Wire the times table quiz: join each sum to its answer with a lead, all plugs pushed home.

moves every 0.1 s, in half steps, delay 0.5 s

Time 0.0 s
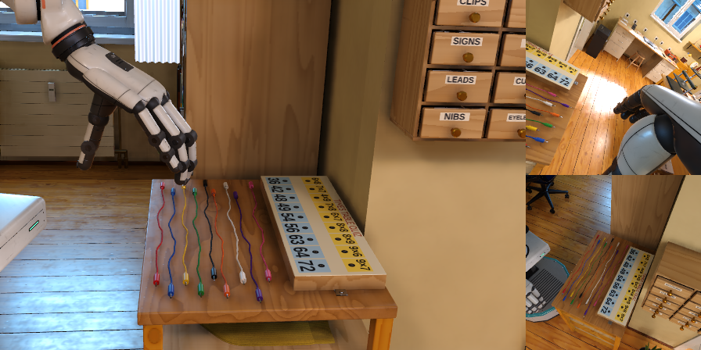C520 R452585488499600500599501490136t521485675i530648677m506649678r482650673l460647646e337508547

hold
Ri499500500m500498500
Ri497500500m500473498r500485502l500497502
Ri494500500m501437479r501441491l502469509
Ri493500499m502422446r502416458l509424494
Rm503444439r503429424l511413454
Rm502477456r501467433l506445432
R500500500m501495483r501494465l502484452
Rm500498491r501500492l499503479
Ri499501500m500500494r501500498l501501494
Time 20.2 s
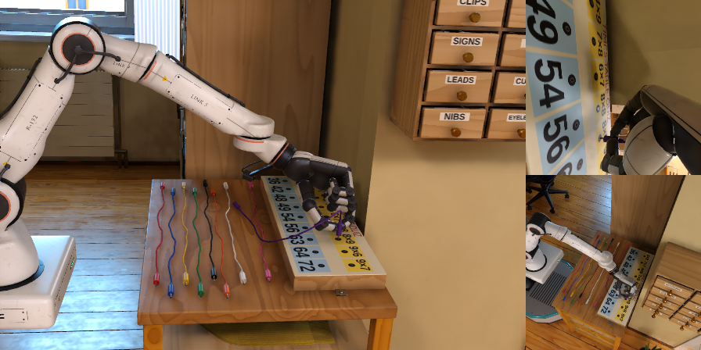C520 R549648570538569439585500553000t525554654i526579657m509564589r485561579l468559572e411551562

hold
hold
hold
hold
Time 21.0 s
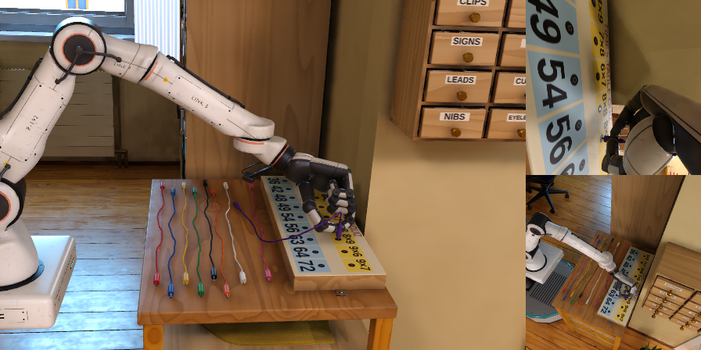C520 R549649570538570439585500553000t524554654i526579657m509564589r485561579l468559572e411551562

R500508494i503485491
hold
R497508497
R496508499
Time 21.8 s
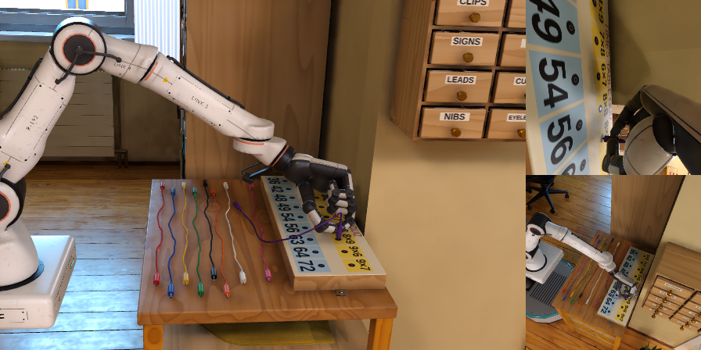C520 R549649570538569439585500553000t524554654i526579657m509564589r485561579l468559572e411551562

Rt503512494i502488493
R498506499t501504498i501496498
R498504499t500499500i500501500
hold
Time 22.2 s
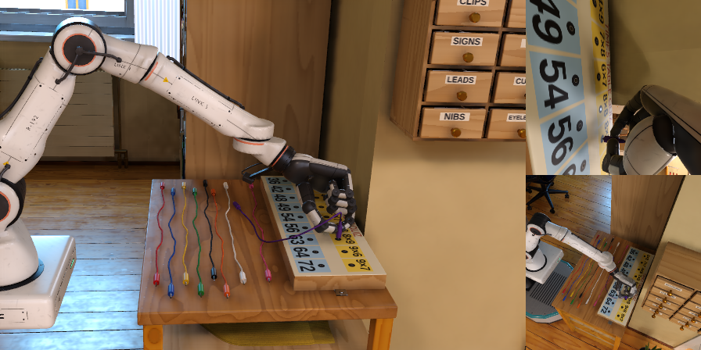C520 R549649570538569439585500553000t524554654i526579657m509564589r485561579l468559572e411551563

R499500498t501498500i500502500
R499494498t500497500i499503500
R499492498t500497500
R499490498i500503500m500499502r500499502l500499502
R502476494i500501500m500499508
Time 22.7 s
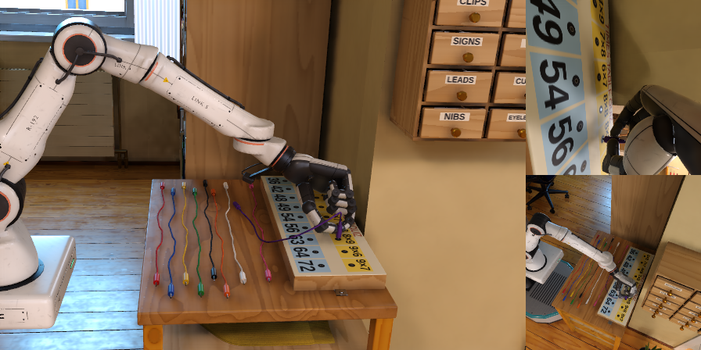C520 R549649570538570439585500553000t523553654i526580657m509564589r485561579l468559572e411551563

R504462491t501504500i501496499m499498516r501496514l502496512
R504470493t501506500i501494499
R501486496i500495500
Rt500504500i500495500
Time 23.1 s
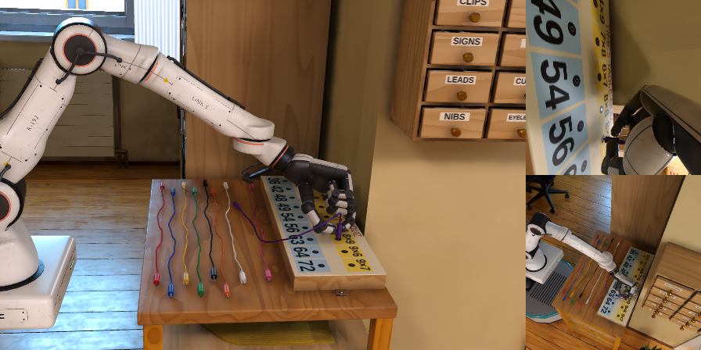C520 R549649570538570439585500553002t524550654i525583657m509564589r485561579l468559572e411551563

R498500499i500495500
Rt500503500i500499500
R498504499t500502498i500497498
R499512498t501507496i502492495m500500497r500501497l500501497
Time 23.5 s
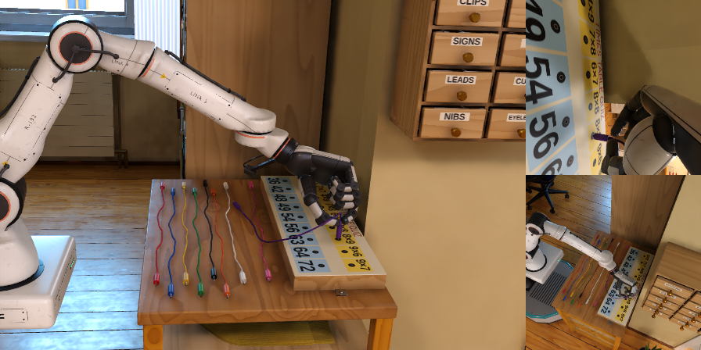C520 R550644569538570439585500553000t524553654i526580656m509562603r486557591l470555582e410550562

R497522497t502512494i503487493m500500495r500500496l501500496
R495526495t503513494i503486493r500500496l501501496
R494530492t502513494m500500495r500500496l501501496
R494534492m500500496r500500496l501501496
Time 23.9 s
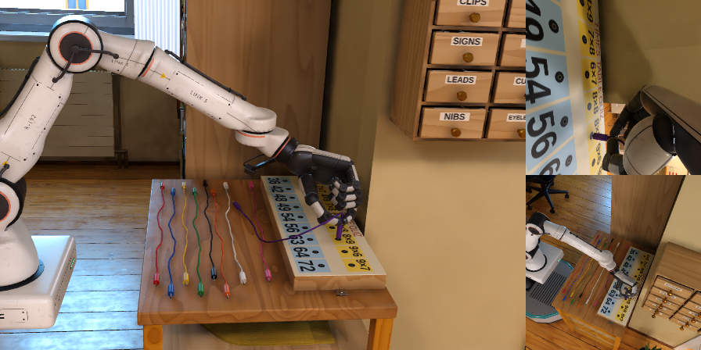C520 R550644569538570439585500553000t524555655i526578658m509562605r486557593l470555584e410550562

R495528495t502512494m500500496r500501496
R495530497t502513494m500500496r499501496l500501497
R493530496m500500496r499501496l500501497
R491530494m500500496r499501496l500501497
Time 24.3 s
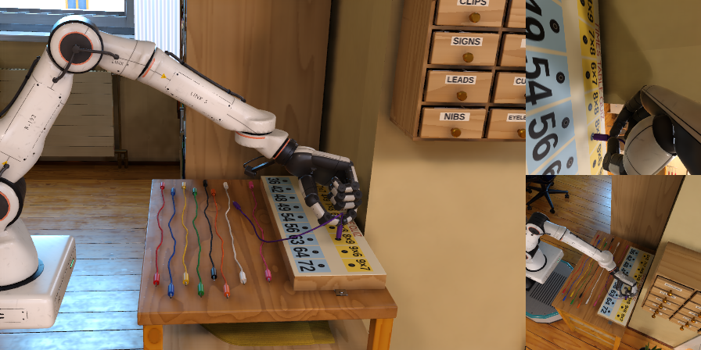C520 R550644569539569439585499553000t524556654i527578656m509562601r486557590l470556581e410550562

Rm500501496r500501497l500501497
R497522497t502510495i501488494r500502498
R498514501t501507497i500491496m500501499r500502499l500501500
R498512501t501506497i500492497m500500502r499501501l500500502
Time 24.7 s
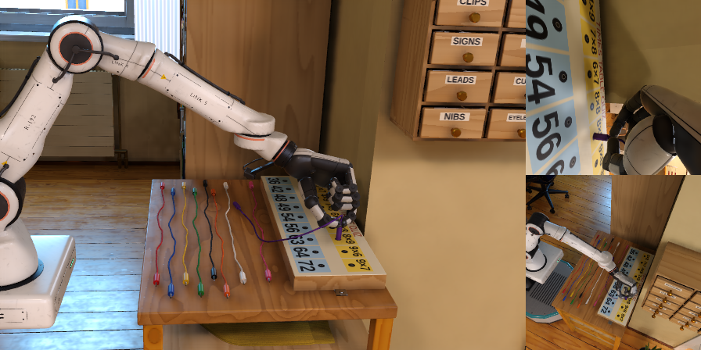C520 R550645569539569440585498553000t524556654i528578656m509562596r486558585l470557577e410551562

hold
R498510499t502503499i501495499m500500504r500499503l501499503
Rm500500505r500499504l501498503
Rt501503499m500500503r500499503l501499502
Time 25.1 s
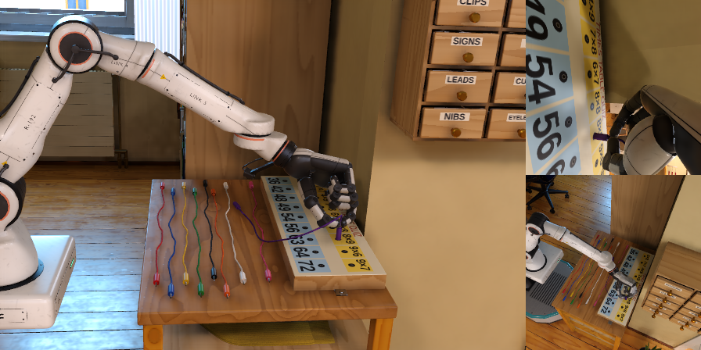C520 R549645569539570440585498553000t524556654i527578656m509563590r486559581l469558573e410551562

R498506499500500500500t501501499i500499499m500500503r500499503l500499502
R499502498t501497500i500504500m500501505r500501505l500499502
R499500498500500500500t501494500i499507500m500501506r500500505
R498496501i499507500m500501505r500501505l501500502
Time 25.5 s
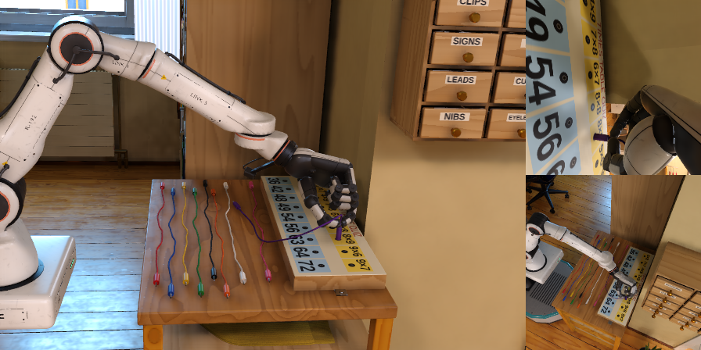C520 R549645569538570439585499553000t524556654i526577657m509562592r485559582l469558575e410551562

R491480510m500500503r500500503l501500502
R484462521m500500503r500500502l501500502
R478440529502500501500r500499502l500500502
R474424537505500503500m500499502l500500503
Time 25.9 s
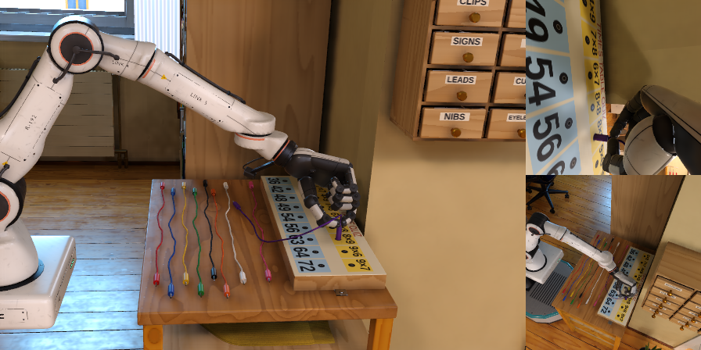C520 R549645569539570440585499553000t524554654i526578657m509562597r486558587l469557578e410551562

R467412541513502507500m500499502r500499501
R459412545519502513500i500499500
R443440553530500520500l501499501
R427476560537502524500
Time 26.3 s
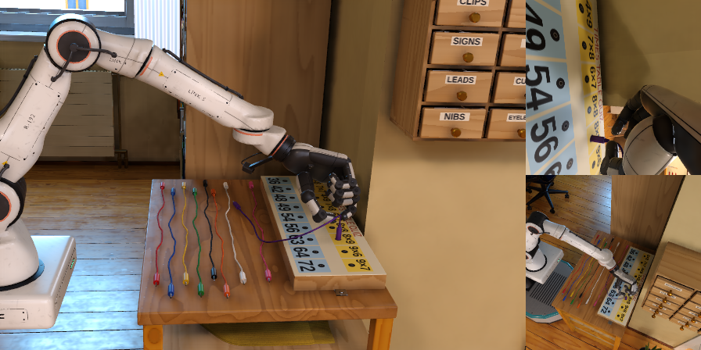C520 R547640572539570440585499553004t525549654i525585657m509563603r486559592l470556581e406548562

R431496552536502522500
R449502538530502518500
R458504528528502518500
R458504528530502520500
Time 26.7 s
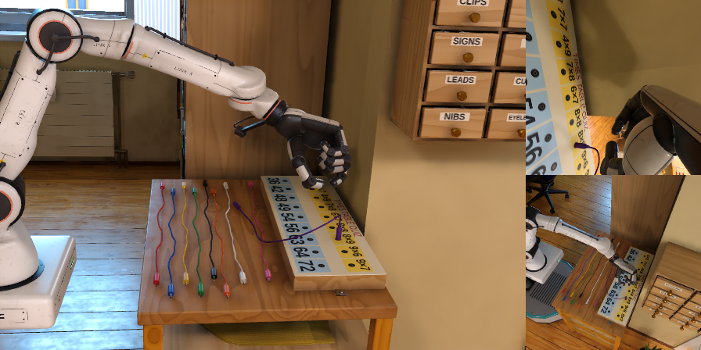C520 R541624581535576445585499552003t525549654i525585657m509562605r486558594l469556584e399545561

R444506539537502524500
R429510552546502529500
R421524558547502527500
R421542558543502524500
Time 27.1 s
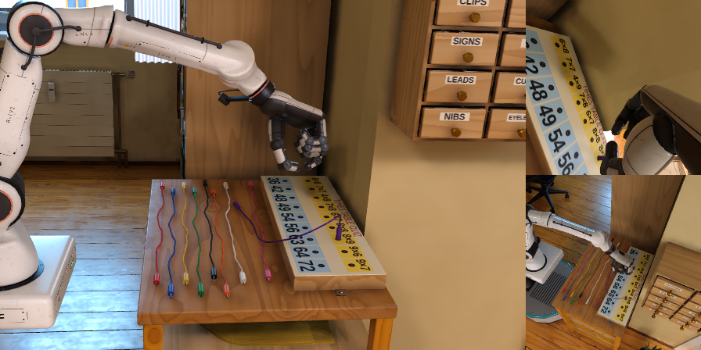C520 R526623593522591465586499551003t525549654i525585657m509562605r486557594l470555584e391542559

R426564555534502519500
R436578547525502515500
R449590538516500510500
R464590526509500506500
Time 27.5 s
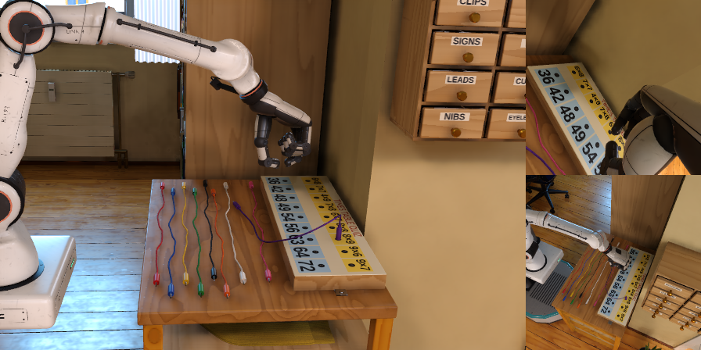C520 R514625603506599490586500550003t525549654i525585657m509562605r486557594l470555584e387541557

R475578516
R485560509
R493532502
hold
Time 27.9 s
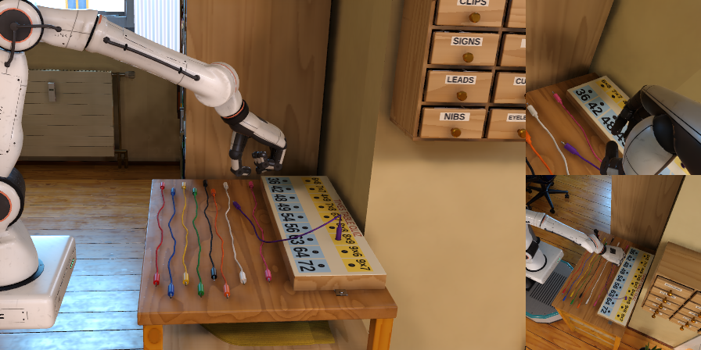C520 R497638617492599514587500549003t525549654i525585657m509562605r486557594l470555584e384540555

hold
hold
hold
hold
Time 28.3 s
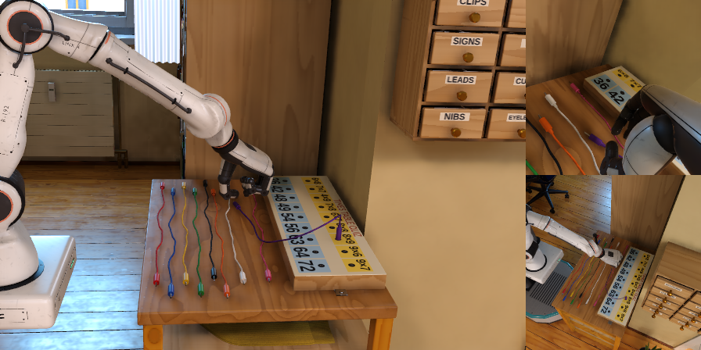C520 R491654621489598518587501550003t525549654i525585657m509562605r486557594l470555584e388541558

R497500505500502500500
R495504513500504500500
R494510517501504498500
R494516517501506498500
R495520513
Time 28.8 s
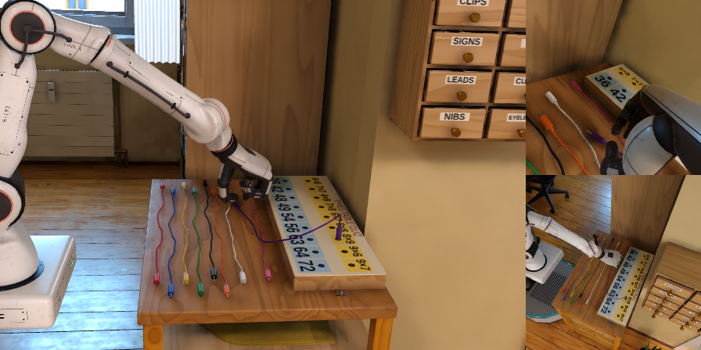C520 R491656621489598518587500549003t525549654i525585657m509562605r486557594l470555584e388542558

R496516507500502500500
R498512501
R498512499
R498510499
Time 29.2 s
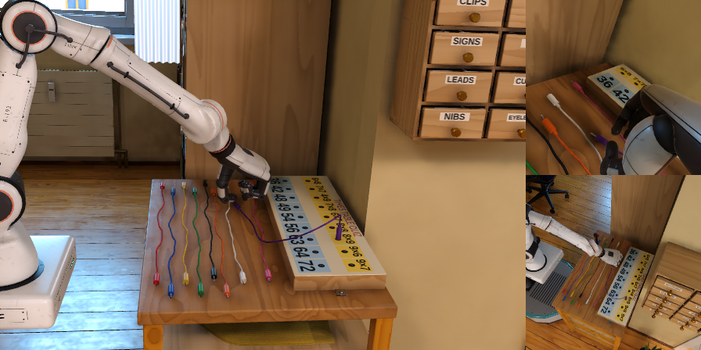C520 R490657624490598518588500547003t525549654i525585657m509562605r486557594l470555584e388542559

R498506499t500502500i500498500
R499500498t500505500i501495500
hold
Rt500504500i501495500
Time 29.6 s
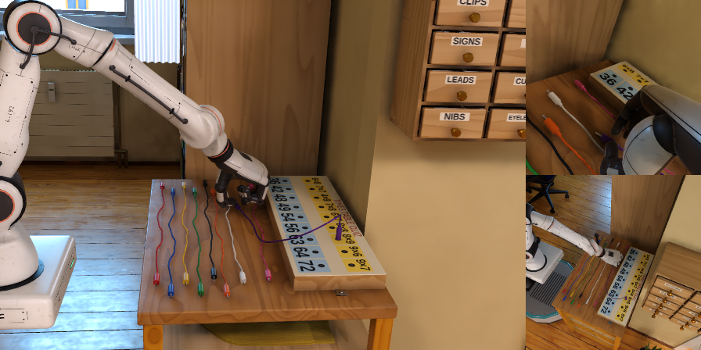C520 R490661626490598518589500545003t525549654i525585657m509562605r486557594l470555584e390542560

Rt500498500i500499500
Rt500502499i500496498m500500499r500500499l500501499
R498500499t500502498m500500496r500500497l500501498
Rt500504499i500496498r500500496l500501497
